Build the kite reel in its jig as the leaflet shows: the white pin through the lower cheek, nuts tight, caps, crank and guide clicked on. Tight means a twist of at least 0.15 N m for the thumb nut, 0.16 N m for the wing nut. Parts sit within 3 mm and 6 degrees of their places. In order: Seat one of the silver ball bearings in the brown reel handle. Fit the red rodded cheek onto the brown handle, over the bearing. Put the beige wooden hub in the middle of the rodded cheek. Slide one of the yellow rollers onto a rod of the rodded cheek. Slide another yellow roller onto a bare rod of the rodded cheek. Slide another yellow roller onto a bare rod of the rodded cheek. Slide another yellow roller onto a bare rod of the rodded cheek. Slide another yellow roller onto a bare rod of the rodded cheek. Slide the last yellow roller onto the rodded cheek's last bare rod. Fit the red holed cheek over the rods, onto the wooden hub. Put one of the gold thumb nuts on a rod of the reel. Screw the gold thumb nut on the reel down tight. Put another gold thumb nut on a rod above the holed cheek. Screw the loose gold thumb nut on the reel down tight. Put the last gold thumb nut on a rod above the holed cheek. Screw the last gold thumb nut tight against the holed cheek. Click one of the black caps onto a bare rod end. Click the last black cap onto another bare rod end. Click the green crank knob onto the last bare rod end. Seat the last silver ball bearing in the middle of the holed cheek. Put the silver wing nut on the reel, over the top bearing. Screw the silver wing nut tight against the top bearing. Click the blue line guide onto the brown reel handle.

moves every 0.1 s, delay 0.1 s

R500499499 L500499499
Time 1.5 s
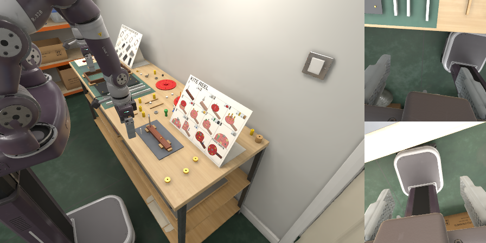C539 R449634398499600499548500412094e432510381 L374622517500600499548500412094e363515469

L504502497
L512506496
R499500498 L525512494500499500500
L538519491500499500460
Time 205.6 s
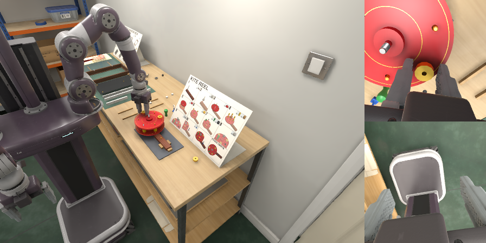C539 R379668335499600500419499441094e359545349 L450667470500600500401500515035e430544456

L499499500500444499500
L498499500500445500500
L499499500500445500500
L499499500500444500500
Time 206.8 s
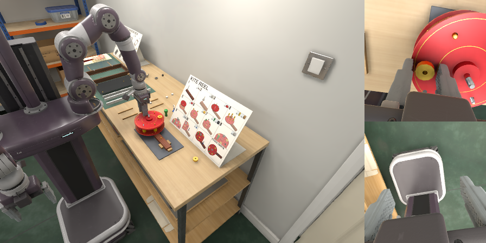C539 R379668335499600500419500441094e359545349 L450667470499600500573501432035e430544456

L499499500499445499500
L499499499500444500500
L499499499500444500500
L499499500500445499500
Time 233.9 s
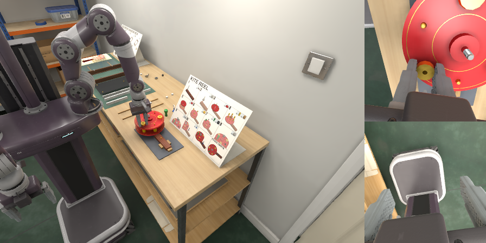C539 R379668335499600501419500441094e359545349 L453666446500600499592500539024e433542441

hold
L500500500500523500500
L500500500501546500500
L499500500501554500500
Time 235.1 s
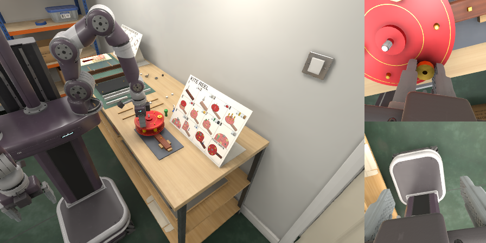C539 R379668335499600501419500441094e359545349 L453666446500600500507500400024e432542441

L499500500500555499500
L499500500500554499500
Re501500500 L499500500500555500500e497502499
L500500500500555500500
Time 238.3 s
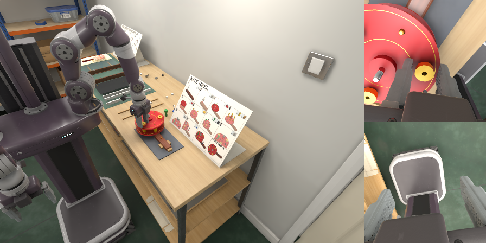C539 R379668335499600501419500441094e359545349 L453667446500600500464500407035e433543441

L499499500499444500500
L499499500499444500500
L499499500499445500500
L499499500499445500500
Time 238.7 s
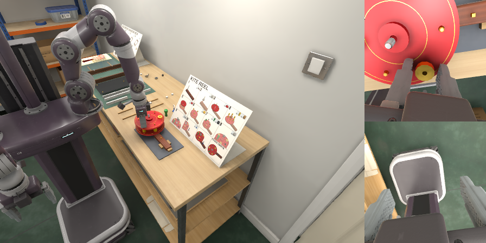C539 R379668335499600501419500441094e359545349 L453667446500600500537500407035e433542441

L499500500500444500500
L499500500500444500500
L499499499499444500500
L499499499499445500500
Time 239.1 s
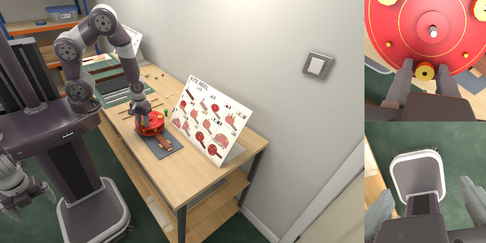C539 R379668335499600501419500441094e359545349 L453667446500600499597500476035e434542441

L499499500499445500500
L499499500500445500500
L499499500500444500500
L499499500500444500500
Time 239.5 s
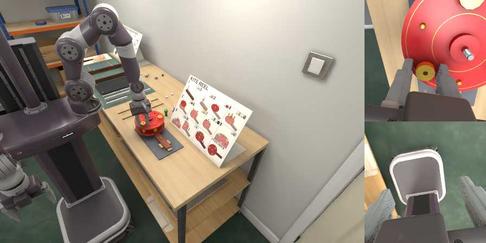C539 R379668335499600501419500441094e359545349 L453667446500600500582500557035e436542442

L499499500500444500500
L499499500499449500465
L499500500499468500500
L499500500500489500500
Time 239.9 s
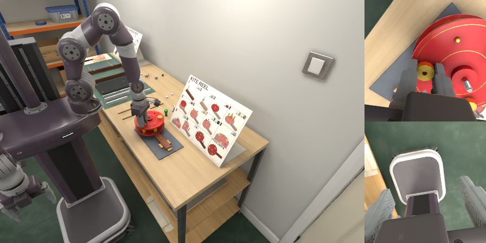C539 R379668335499600501419500441094e359545349 L453667446500600499529501596023e436541442

hold
hold
hold
L499499500500524500500
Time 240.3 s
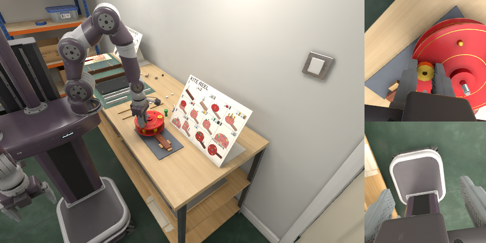C539 R379668335499600501419500441094e359545349 L453667446500600499525501597023e437541442

L499499500500547499500
L499500500500555499500
L499500500501555500500
L500499500501556500500
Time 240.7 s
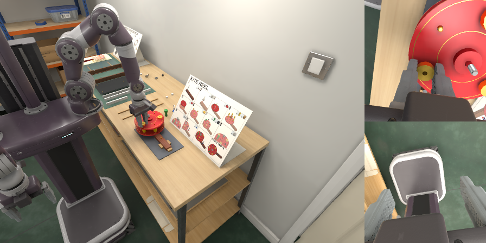C539 R379668335499600501419500441094e359545349 L453667446500600500586500552023e436542442

L500499500500556500500
L499499500500555499500
L499499500500555499500
L499499500500556499500
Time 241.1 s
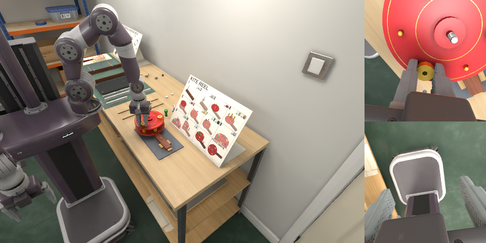C539 R379668335499600501419499441094e359545349 L453667446500600499598500481023e435542441

L500499500501556499500
L500500500501555500500
L500500500500556500500
L499500500500556499500
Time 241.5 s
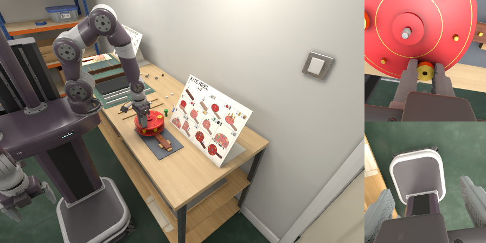C539 R379668335499600501419500441094e359545349 L453667446499600500550500414023e434542441

L499500500500555499500
L500500500500556500500
L500500500500556500500
L499500500500555499500
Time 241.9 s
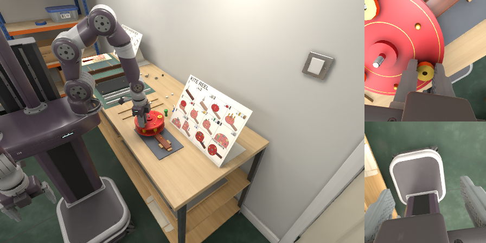C539 R379668335499600501419500441094e359545349 L453667446499600500459499409023e434543441

L499500500500556499500
L499500500500556500500
L499500500500556500500
L499500500500555499500
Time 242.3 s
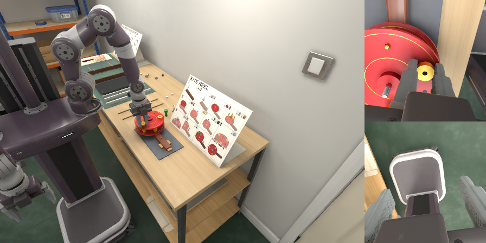C539 R379668335499600501419500441094e359545349 L453667446500600500404500471023e433543441

L499500500500556499500
L500500500500556500500
L500500500500555500500
L499500500500555499500
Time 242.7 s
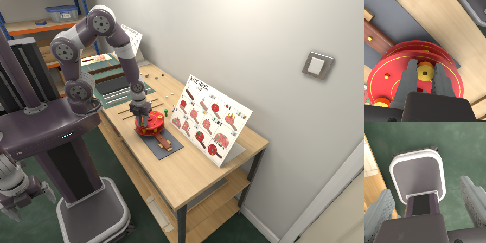C539 R379668335499600501419500441094e359545349 L453667446499600500410500543023e433543441

L499500500500552499500
L500500500500532499500
L500500500500511500500
L500500500500502500500
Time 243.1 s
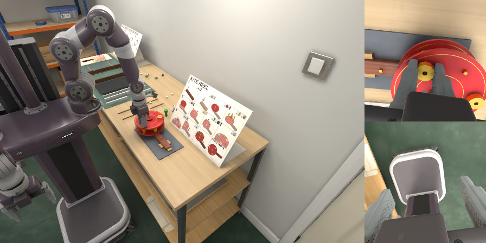C539 R379668335499600501419500441094e359545349 L453667446500600500450500586023e432543441

hold
L499500500500500499515
L499500500500499499512
hold
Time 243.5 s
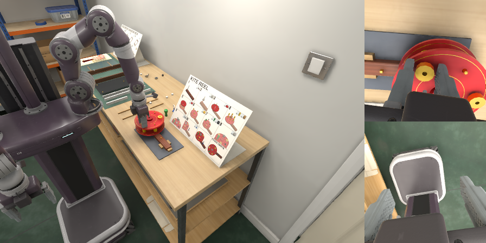C539 R379668335499600501419500441094e359545349 L453667446500600500450500587035e432543441

hold
hold
L499498500
L499498500500497500500
L499498500500477500500
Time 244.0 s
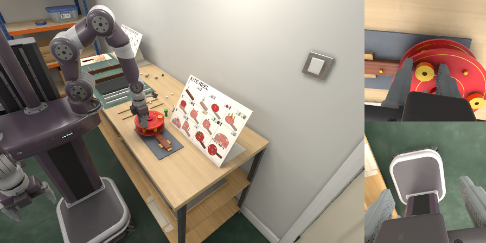C539 R379668335499600501419500441094e359545349 L453667446500600500448500585035e432543441

L499499500500455500500
L499499500500446500500
L500499500500445500500
L500499500500444500500
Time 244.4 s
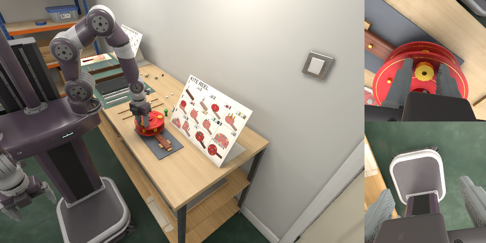C539 R379668335499600501419500441094e359545349 L453667446500600501404500528035e432543440

L499499500499444500500
L498499500499445500500
L498500500500444500500
L499500500500444500500
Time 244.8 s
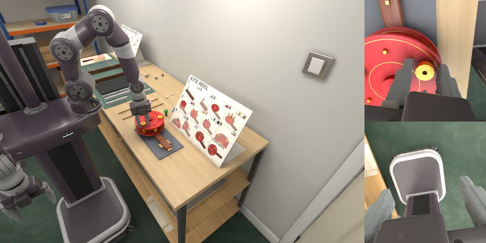C539 R379668335499600501419500441094e359545349 L453667446500600500416500446035e432543441

L499499500499445500500
L499499500499445500500e498500500
L499499500500444500500
L499499500500445500500
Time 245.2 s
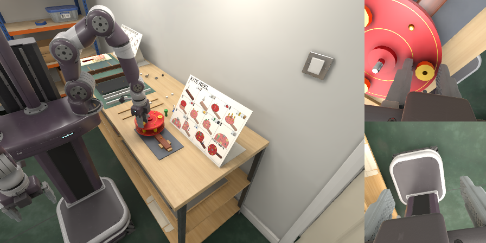C539 R379668335499600501419500441094e359545349 L453667446500600500474500403035e432543441

L499499500500445500500
L500499500500444500500
L500499500499444500500
L499499500499445499500
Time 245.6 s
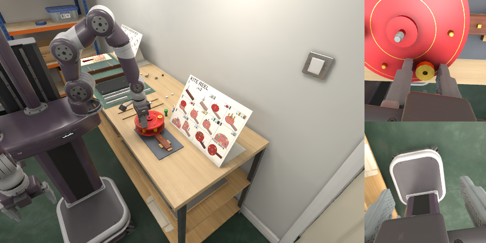C539 R379668335499600501419500441094e359545349 L453667446499600500555500417035e432543440

L499499500500445499500
L499499500500444500500
L499500500500444500500
L499500500500444500500
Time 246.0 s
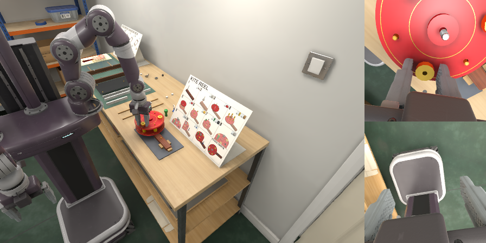C539 R379668335499600501419500441094e359545349 L453667446500600500599500486035e432543441

L499499500499445500500
L499499500499445499500
Re501500500 L499499500500445499500e497501499
L499499500500444500500
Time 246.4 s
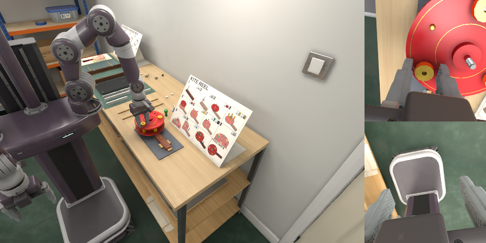C539 R379668335499600501419500441094e359545349 L453667446500600500576500565035e432543441

L499499499500448500465
L499499500500468500500
L499499500500489500500
hold
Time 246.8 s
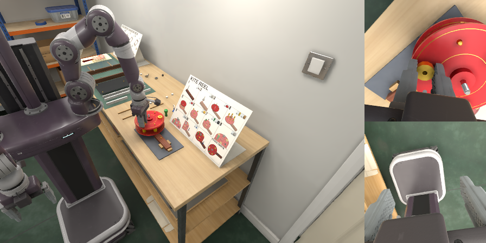C539 R379668335499600501419500441094e359545349 L453667446500600500525500597023e432543441

hold
hold
L499500500500524500500
L499500500500548500500
L499500500500556500500
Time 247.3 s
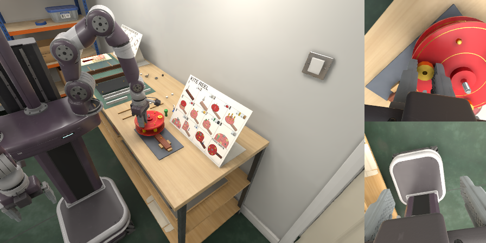C539 R379668335499600501419500441094e359545349 L453667446500600500549500587023e432543441

L499499500500555500500
L499499500500556500500
L499500500501557500500
L499500500501557500500
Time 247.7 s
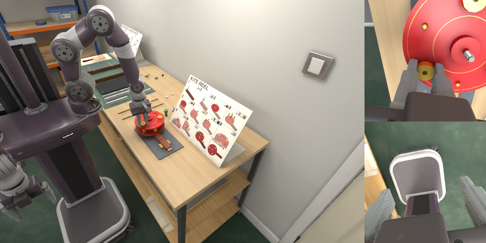C539 R379668335499600501419499441094e359545349 L453667446500600500598500521023e432543441

L499499500500556500500
L500499501500556500500
L499499501500556500500
L499499500501556500500
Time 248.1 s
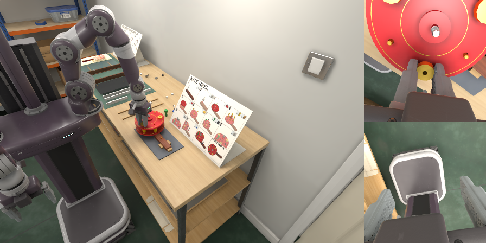C539 R379668335499600501419500441094e359545349 L453667446500600499580500440023e432543441

L499500500501556500500
L500499500500557500500
L500499500500557499500
L499500500500556499500
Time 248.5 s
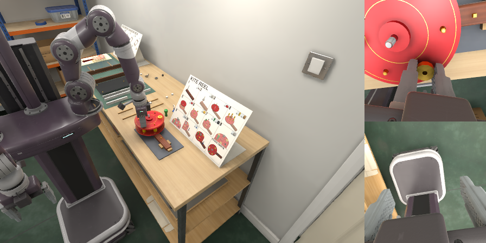C539 R379668335499600501419500441094e359545349 L453667446499600500507500400023e432543441

L499500500501556500500
L499500500501556500500
Re501500500 L499499500500557500500e497501500
L499499500500557500500
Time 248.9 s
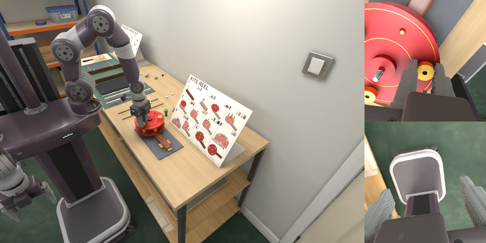C539 R379668335499600501419500441094e359545349 L453667446500600500438500422023e433543441

L499500500500556500500
L500500500500556499500
L500500500500556499500
L500500500500556500500
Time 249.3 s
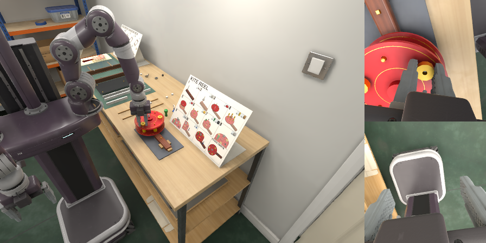C539 R379668335499600501419500441094e359545349 L453667446500600500400500496023e432543441

L499500500500556500500
L499500500500557500500
L499500500500552500500
L499500500500532500500
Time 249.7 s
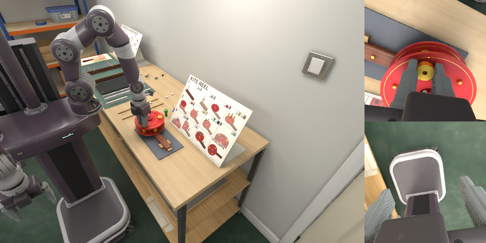C539 R379668335499600501419500441094e359545349 L453667446500600500432500573023e432543441

L499500500500511500500
hold
hold
L499500500499500500514
